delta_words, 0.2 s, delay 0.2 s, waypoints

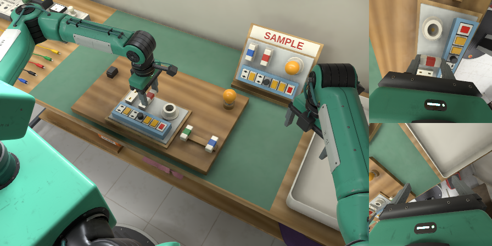R 276 723 467, 0 100 0, 56 1 -83, 110. L -149 837 718, 0 100 1, -49 1 -87, 53. Camera 942, -3 81 58, 100 4 0

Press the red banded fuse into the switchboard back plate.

R right 1 down 1 tipaway 0 L left 20 down 15 away 18 tipaway 0 close 10
